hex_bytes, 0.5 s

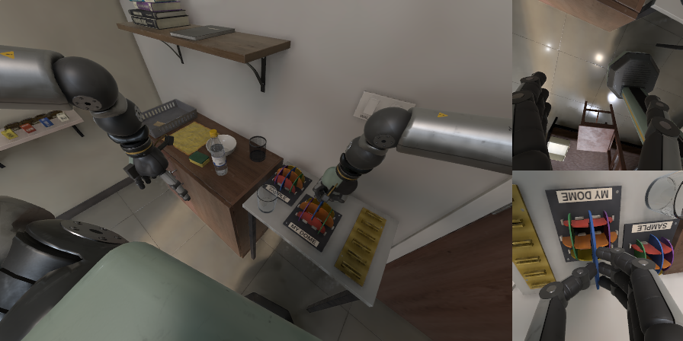R 238 486 330, -3 98 17, -77 -13 63, 0, tips 0 -9 144, 23 7 146, 0 6 146, -23 6 146. L -271 409 307, 0 100 0, 91 0 -41, 126, tips 0 76 145, 23 -74 147, 0 -74 147, -23 -74 147. Base. Camera 1462, 0 74 68, 100 0 0

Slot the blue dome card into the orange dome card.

8307D09728027EF7F1FFF800800800800800800800800800800800800800800800800800800000800800800800800800800800800800800800800800800
